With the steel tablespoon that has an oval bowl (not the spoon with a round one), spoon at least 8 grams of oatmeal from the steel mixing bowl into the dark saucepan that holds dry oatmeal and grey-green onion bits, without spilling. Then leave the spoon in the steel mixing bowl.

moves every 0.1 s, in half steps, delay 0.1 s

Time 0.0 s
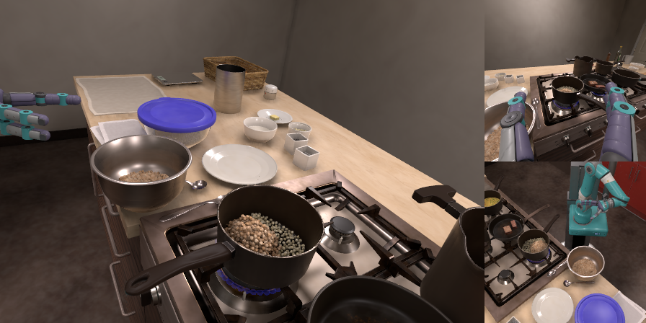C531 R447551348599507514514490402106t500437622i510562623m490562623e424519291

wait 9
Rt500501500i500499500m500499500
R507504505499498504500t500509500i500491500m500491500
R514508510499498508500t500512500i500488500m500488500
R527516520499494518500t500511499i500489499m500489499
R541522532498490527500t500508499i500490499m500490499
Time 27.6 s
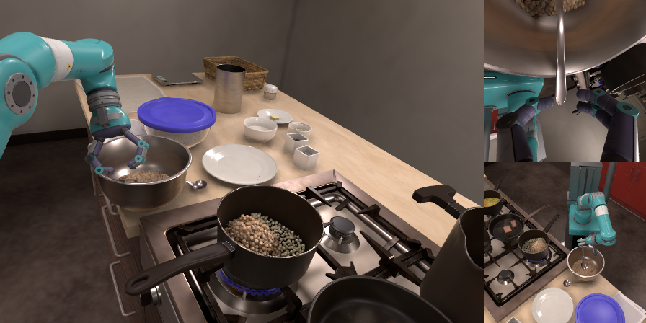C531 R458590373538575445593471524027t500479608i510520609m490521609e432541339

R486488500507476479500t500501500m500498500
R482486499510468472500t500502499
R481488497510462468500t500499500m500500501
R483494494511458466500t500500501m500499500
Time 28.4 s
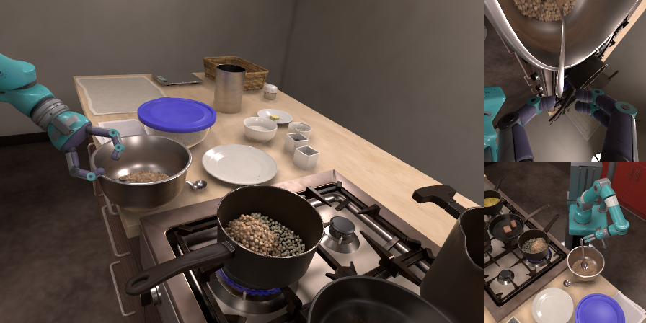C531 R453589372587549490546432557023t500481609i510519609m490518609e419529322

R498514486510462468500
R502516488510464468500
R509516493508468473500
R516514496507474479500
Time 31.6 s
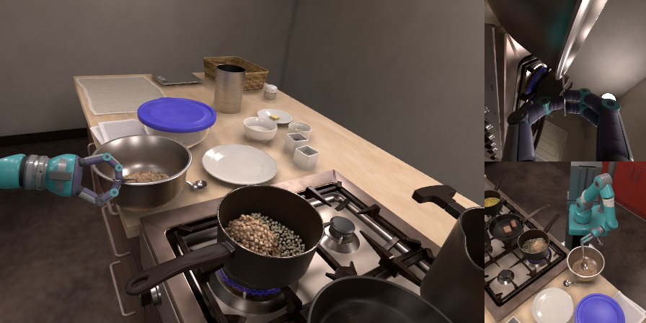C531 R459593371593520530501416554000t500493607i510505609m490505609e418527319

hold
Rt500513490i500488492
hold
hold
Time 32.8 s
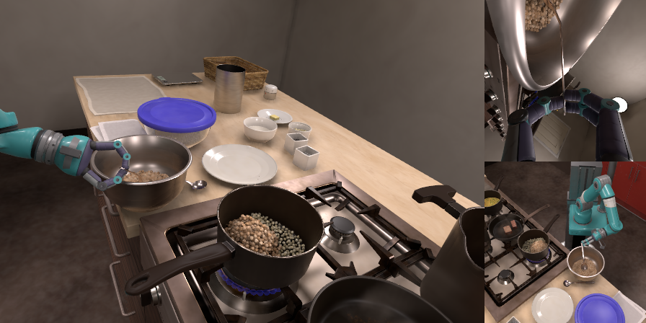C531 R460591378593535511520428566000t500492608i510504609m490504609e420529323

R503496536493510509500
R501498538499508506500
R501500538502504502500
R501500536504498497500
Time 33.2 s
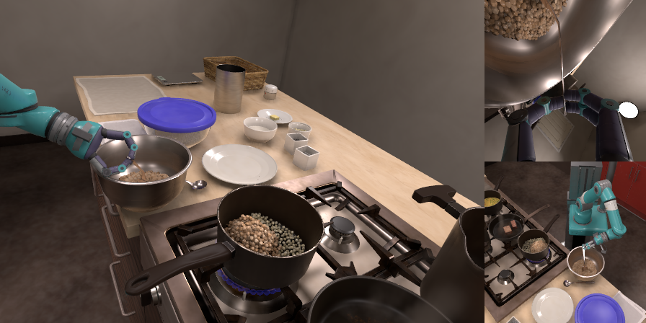C531 R461590386591542502529433568000t500492608i510504609m490504609e420533329

R500498528507490491500
R501494522508484487500
R502490514510480484500
R501490506512478484500
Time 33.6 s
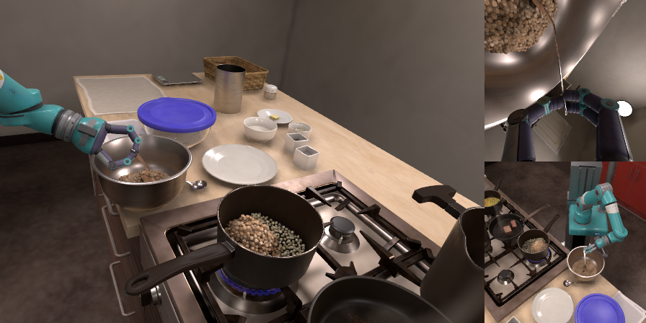C531 R461589391593535511519428567000t500492608i510504609m490505610e419534330

R500490498516480484500m500487491
R499490492520482485500
R500492488522486485500
R500492486524488486500
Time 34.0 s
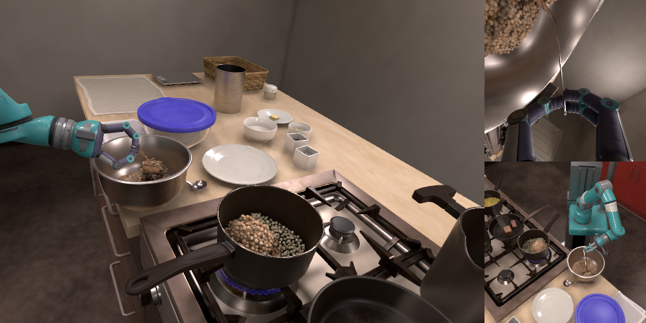C531 R461587391594521528501419559000t500492608i510504609m490504609e419531326

R500490484527492488500
R501488480527494492500
R501490478528498496500
R499492478530502498500
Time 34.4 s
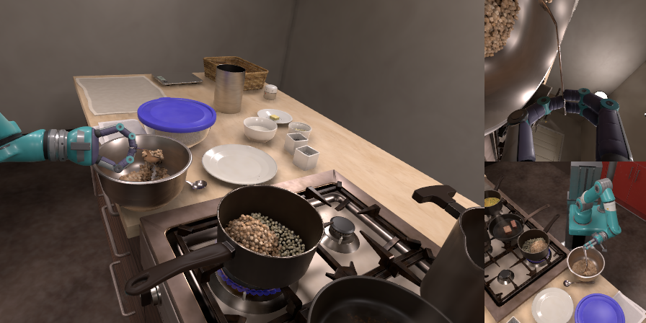C531 R461584387593508537491410542000t500492608i510504609m490504609e419530324

R499492478531504502500
R499494478529504506500
R499496476529506508500
R498496474527506508500
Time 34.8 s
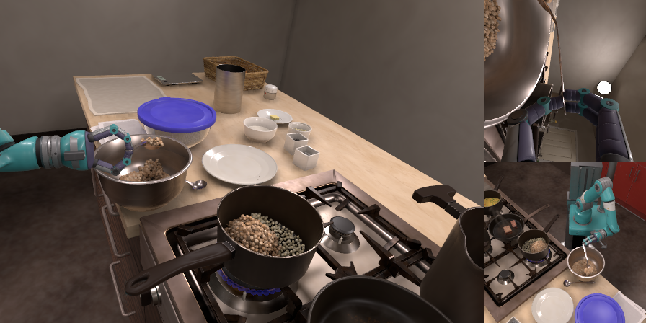C531 R461583382593502535494403522000t500492608i510504609m490504609e418530323

R498492470525504508500
R499488464521504507500
R498482460517502504500
R499478462510502503500
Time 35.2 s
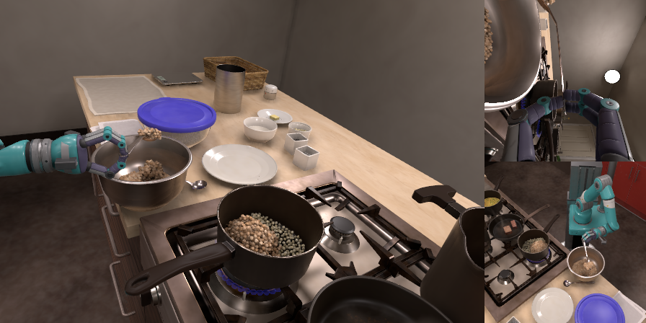C531 R460581375594501533500400505000t500492608i510504609m490504609e418527318

R500480470506502501500
R503484479
R509478491
R512476496
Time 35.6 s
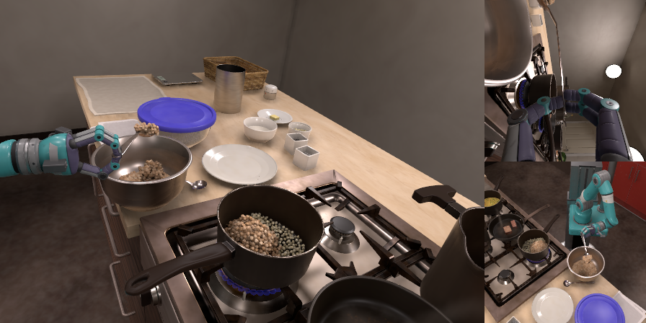C531 R460577370595501533500400501000t500492608i510504609m490504609e420524312

R500502500
R486524502
R496502503
R514476498
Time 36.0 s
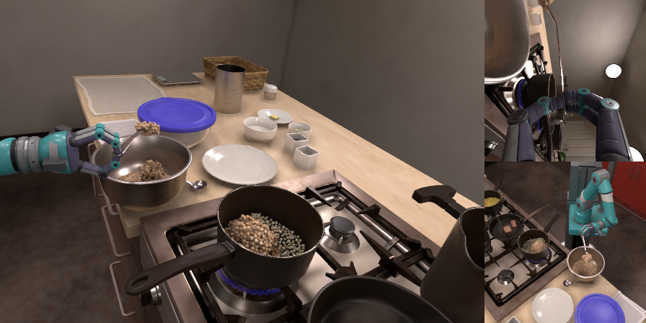C531 R460577370595500532500400501000t500492608i510504609m490504609e419524313

R508492497
R490518501
R486518504
hold
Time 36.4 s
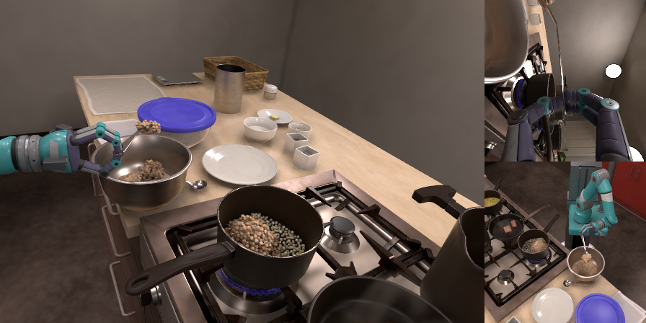C531 R460577370595500532500400501000t500492608i510504609m490504609e419524313

R502500498
hold
hold
hold
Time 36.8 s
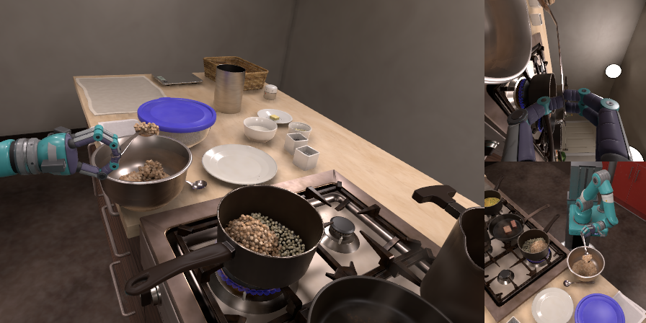C531 R460577370595500532500400501000t500492608i510504609m490504609e419524313

hold
R504500499
R508500497502502500500
R515500492502508500500
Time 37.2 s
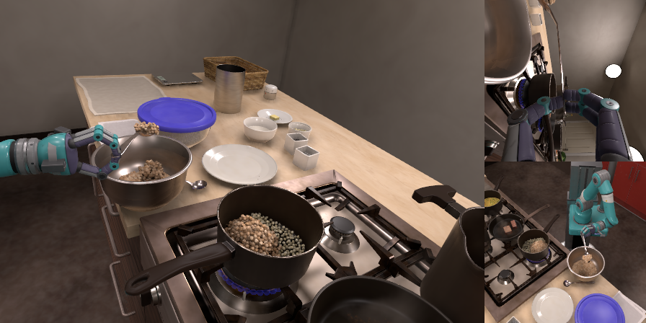C531 R460577369595500532500400501000t500492608i510504609m490504609e419524313

R524500486500512500500
R532498481500516500500
R539498476500518500500
R546498471500522500500
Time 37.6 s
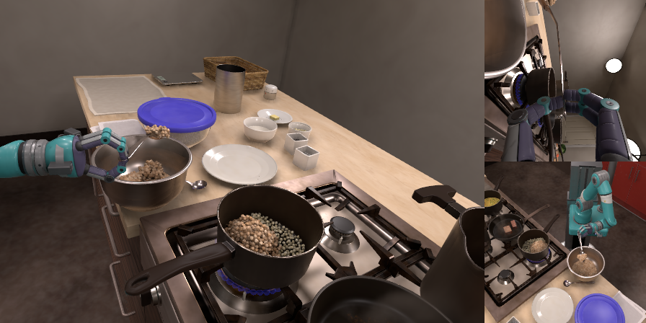C531 R466577366597500523500400500000t500492608i510504609m490504609e421525314

R552498466500526500500
R553500464500528500500
R553500462500528500500
R551498460500528500500
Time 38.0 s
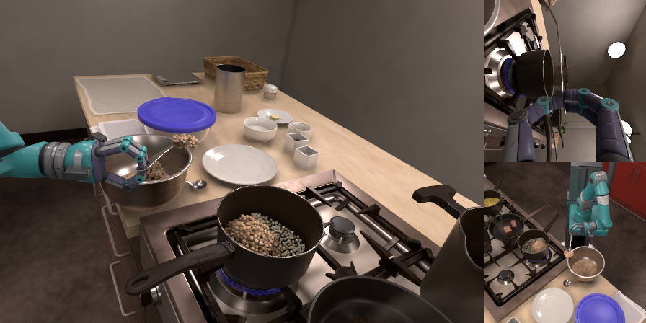C531 R477577358600500504500400501000t500492608i510504609m490504609e426525316

R550498456500530500500
R548498455502530500500
R544498453502528500500
R542498454500528500500
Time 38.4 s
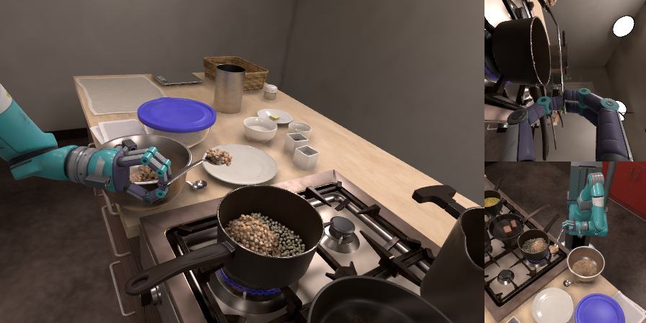C531 R488576348598501482501400500000t500492608i510504609m490504609e430525316

R540498454500528500500
R536500456501526506500
R531500461504524512500
R526498470505522518500
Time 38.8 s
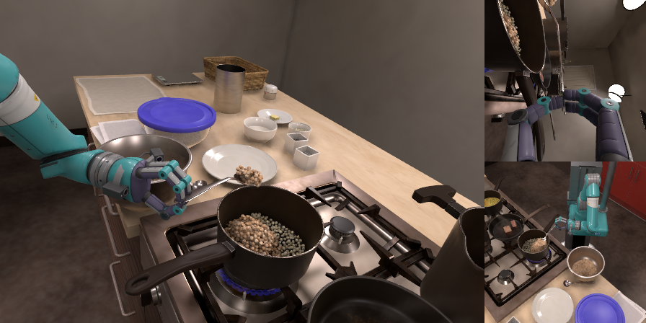C531 R496576338593504463504400500000t500492608i510504609m490504609e435525315

R521498477507520521500
R516500486510520529500
R513500494513518536500
R510500501516516540500
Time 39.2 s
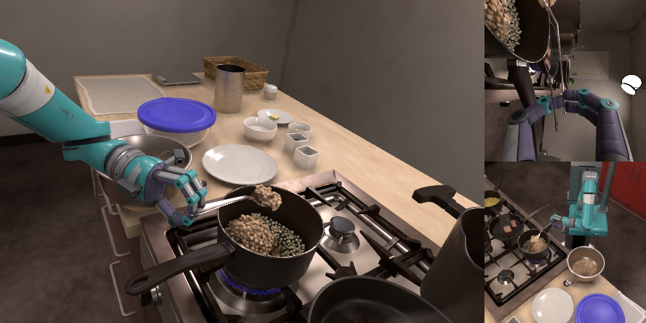C531 R500577333584523450522403492000t500492608i510504609m490504609e437523311

R507498505520516540500
R505498507522518539500
R505498507524518539500
R505498505526520539500
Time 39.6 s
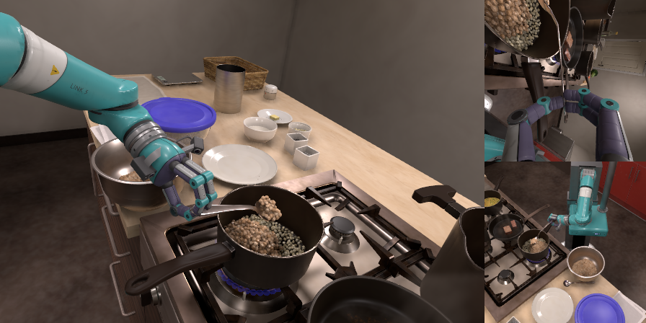C531 R501577334565553446547416473000t500492608i510504609m490504609e439523309

R505498505528524538500
R505498505527524536500
R505500505527524534500
R505500503527524534500
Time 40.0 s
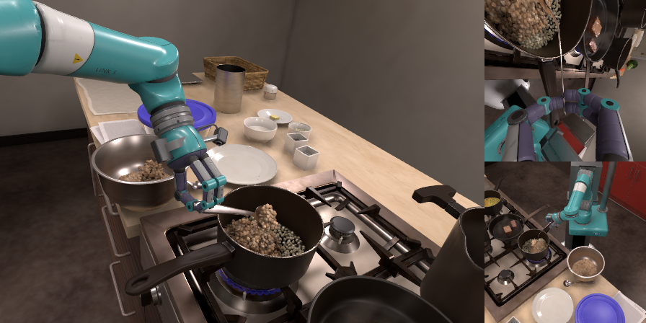C531 R501578336538579451561439449000t500492608i510504609m490504609e445524309

R507498503525524533500
R507498503522522529500
R505500503520518525500
R502500502515514522500
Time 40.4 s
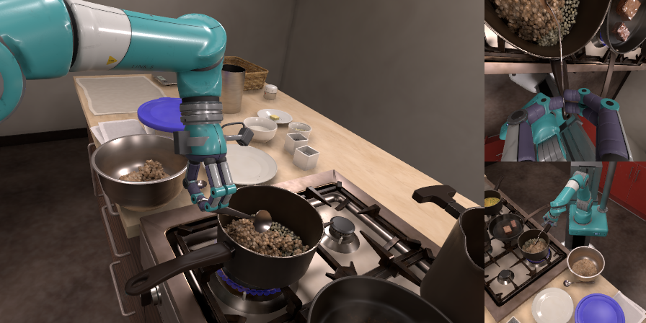C531 R502578337508593464562467428000t500492608i510504609m490504609e452526310

R502500502512512516500
R502500502510508511500
R500500500505506507500
hold
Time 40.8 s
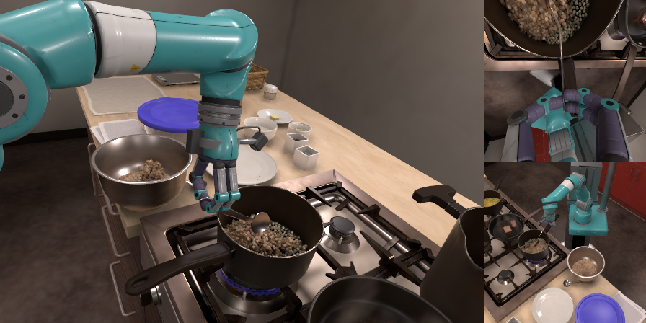C531 R502578337497595470559478423000t500492608i510504609m490504609e455528310

Rt500513490i500488490
hold
hold
hold
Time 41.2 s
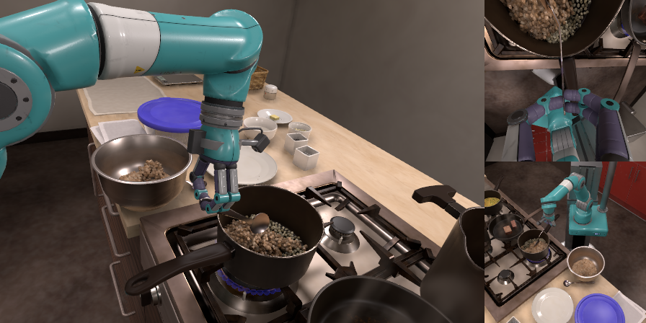C531 R502578337496596471559479422000t500492608i510504609m490504609e455528310

hold
hold
hold
hold
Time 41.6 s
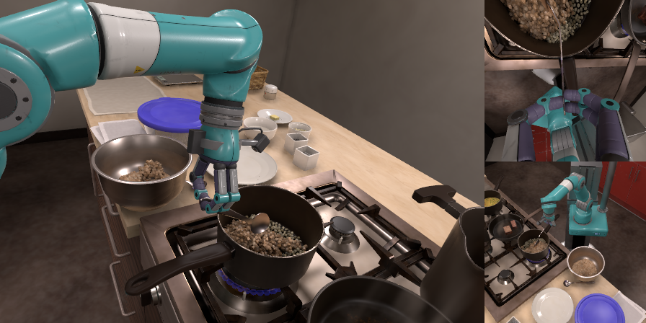C531 R502578337496595471559479422000t500492608i510504609m490504609e455528310

hold
hold
hold
hold
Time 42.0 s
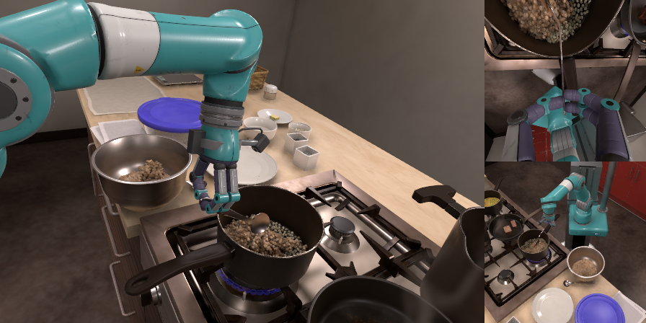C531 R502578337496595471559479422000t500492608i510504609m490504609e455528310

R500492500497496496500
R500484500493492493500
R500470500484486488500
R500456500477480483500
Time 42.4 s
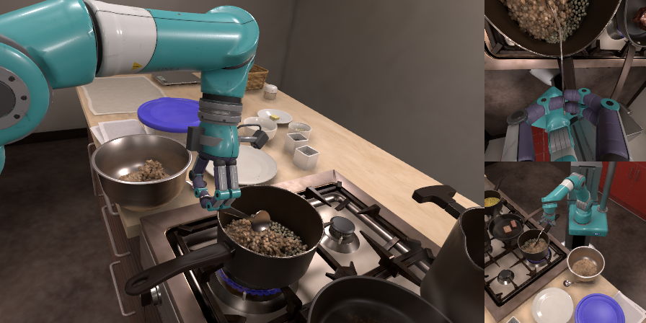C531 R502575337500594467561474425000t500492608i510504609m490504609e454528311

R498444502473474478500
R495438505468468474500
R488446514468464472500
R477460524472462474500
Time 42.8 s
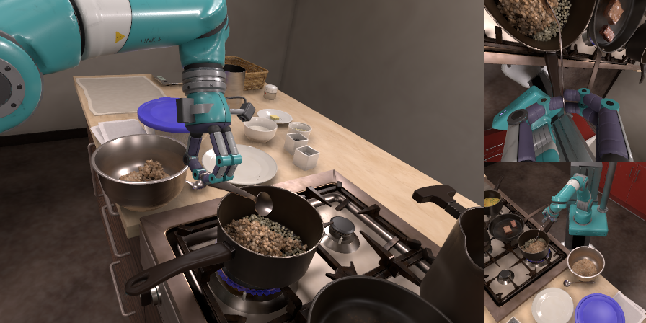C531 R502563338524583451568449447000t500492608i510504609m490504609e448527314

R465478535475458477500
R454494543479456481500
R448504546481454482500
R444508544483454482500
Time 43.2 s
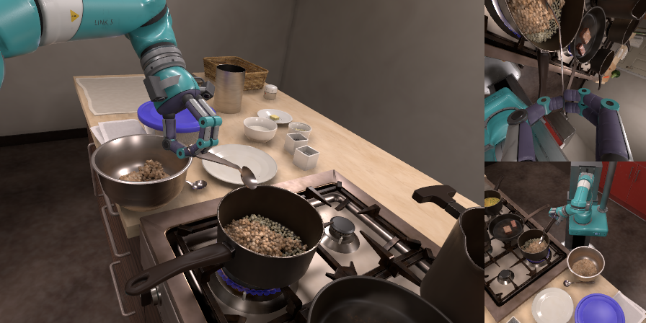C531 R494559346553568449570431480000t500492608i510504609m490504609e438524313

R442508545485454482500
R440508543486454484500
R437508539485454482500
R436510535487454480500
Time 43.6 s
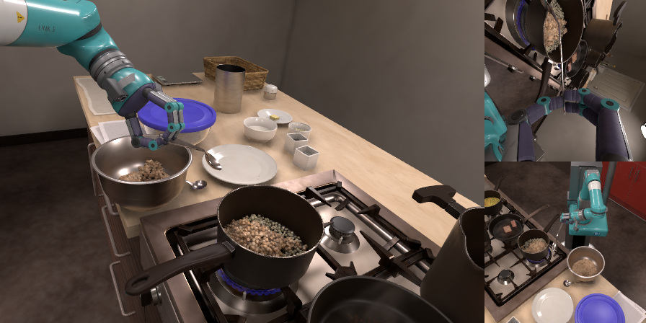C531 R482561355577554465561422513000t500492608i510504609m490504609e430522310

R436510531489454479500
R436508530489454481500
R435508526489454481500
R434510522491456479500
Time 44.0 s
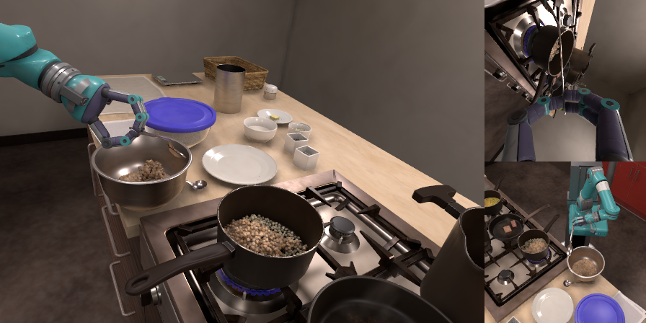C531 R468562363592538490539416538000t500492608i510504609m490504609e425521305

R436512519491458479500
R440516519490460483500
R452526515488470490500
R464538515485482496500
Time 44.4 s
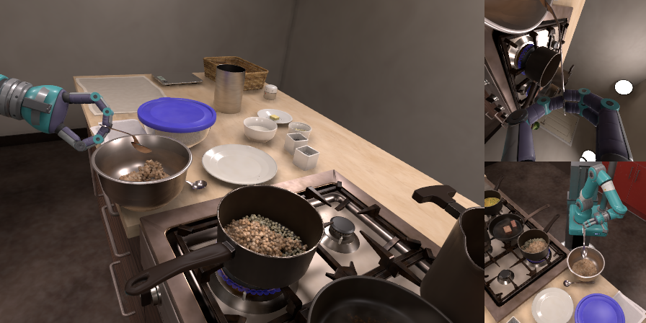C531 R455565368595525517513416553000t500492608i510504609m490504609e421521303

R478554515480496503500
R490562516477504509500
R498560512479508511500
R501550508483510510500
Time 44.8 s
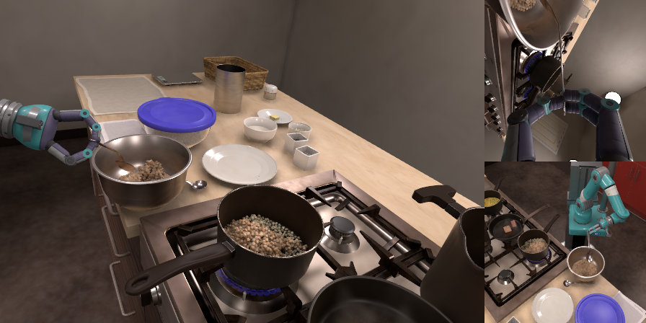C531 R451577371594530515514425565000t500492608i510504609m490504609e418524312

R501534506489508508500
R501520504493504505500
R500510502
hold
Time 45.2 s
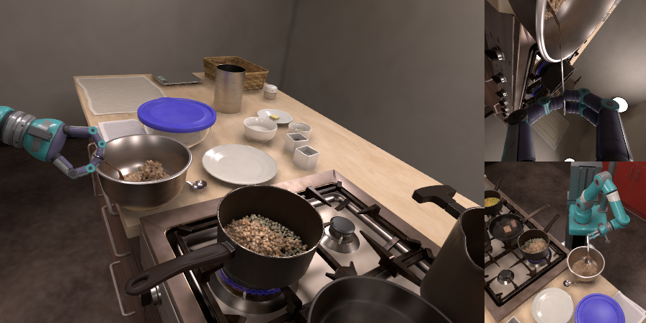C531 R451584372593536508520431569000t500492608i510504609m490504609e417526316

R500500500500500502500
hold
hold
hold
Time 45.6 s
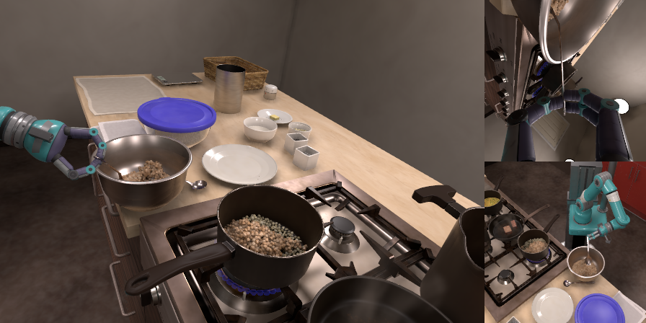C531 R451584372593537508521431569000t500492608i510504609m490504609e417526316

hold
hold
hold
R501506504
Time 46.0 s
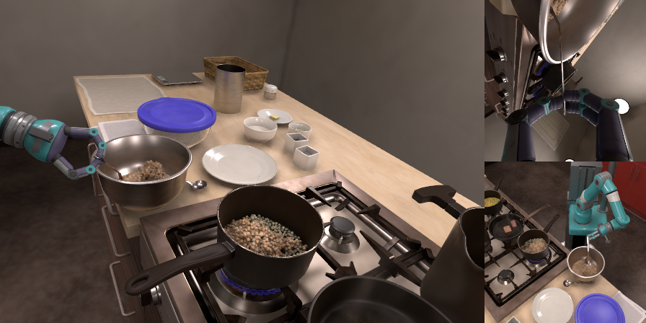C531 R451584372593537508521431569000t500492608i510504609m490504609e417526316

R501514508
R500520516500502500500
R501524524
R501522534501504504500
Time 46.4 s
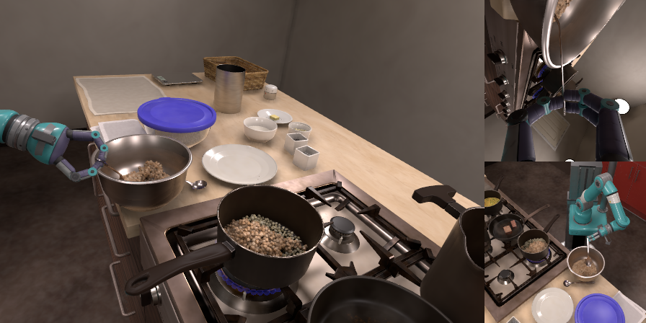C531 R451588375593536507522431569000t500492608i510504609m490504609e416528321

R501514538501508506500
R502508540501510506500
R502504540501508506500
R501502538504502501500
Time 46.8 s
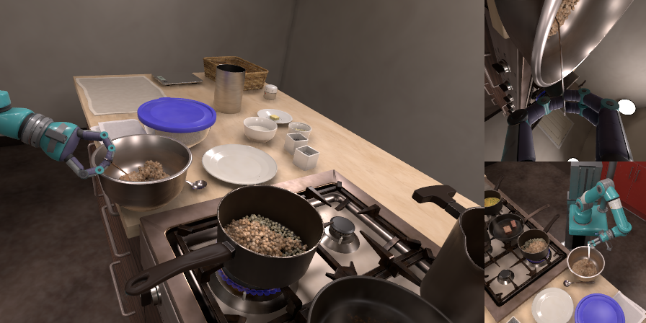C531 R451590382592540501529432568000t500492608i510504609m490504609e416533328

R501498534508494497500
R502496526509486491500
R501492518510480484500
R501490508512478482500
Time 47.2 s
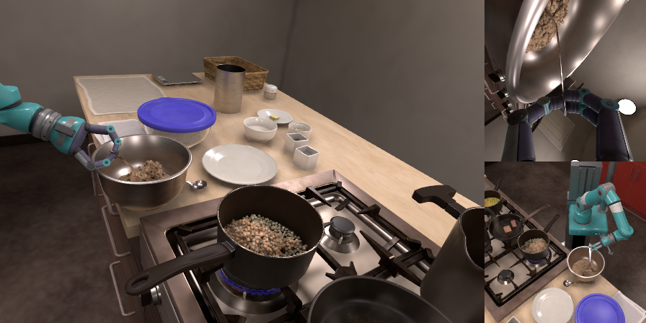C531 R452590389593536508522428566000t500492608i510504609m490504609e415535330

R500490502516478482500
R501492496520480483500
R501492490522484485500
R500492486524488486500
